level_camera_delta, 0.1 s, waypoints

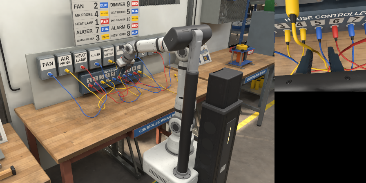R -106 512 1473, -35 84 42, 76 -1 65, 30. Base. Camera 661, 0 40 92, 100 -1 0

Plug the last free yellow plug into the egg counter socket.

R559464463501499502500 B500500500
